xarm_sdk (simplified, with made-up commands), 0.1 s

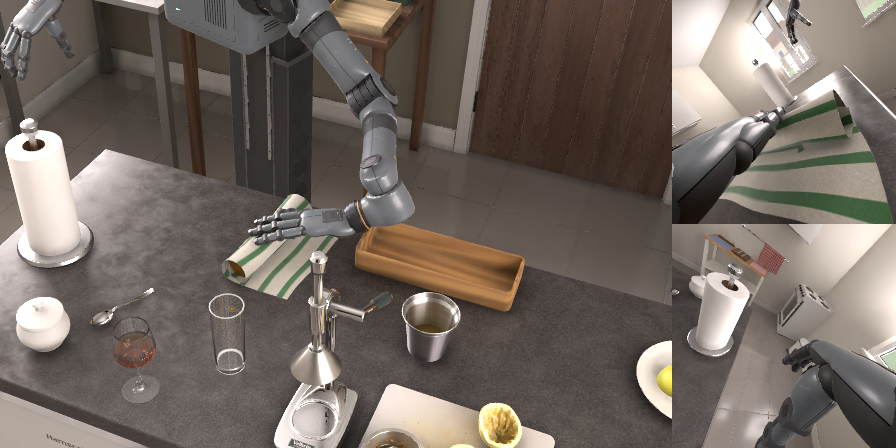R 546 -35 256, 0 0 -100, 99 -11 0, 96, tips 17 -13 122, 29 106 123, 6 107 125, -18 107 121. L 437 547 -2, 26 -34 -90, -63 65 -42, 29, tips 59 -103 74, 33 -143 97, 6 -154 101, -22 -146 95. Camera 1461 1380 1149, -63 -45 -63, -61 79 3
right.set_servo_cartesian([546.1, -35.3, 255.7, 179.8, -0.1, 83.9])
right.set_gripper_position(850)
right.move_thumb(16.8, -12.7, 121.9)
right.move_index(29.1, 106.0, 123.5)
right.move_middle(5.6, 107.0, 124.6)
right.move_ring(-18.0, 106.8, 121.1)
left.set_servo_cartesian([437.4, 547.2, -1.5, -154.8, -2.6, -137.4])
left.set_gripper_position(254)
left.move_thumb(59.2, -102.9, 73.9)
left.move_index(33.3, -142.5, 96.6)
left.move_middle(5.6, -153.7, 100.7)
left.move_ring(-22.0, -145.5, 95.4)

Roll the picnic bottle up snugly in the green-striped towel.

right.set_servo_cartesian([546.6, -35.1, 255.4, 179.8, 0.0, 83.9])
left.set_servo_cartesian([437.4, 547.4, -0.3, -155.2, -2.9, -137.4])
left.set_gripper_position(247)
left.move_thumb(58.7, -103.7, 74.1)
left.move_index(33.8, -142.2, 96.5)
left.move_middle(5.6, -152.7, 102.3)
left.move_ring(-21.0, -139.1, 101.9)
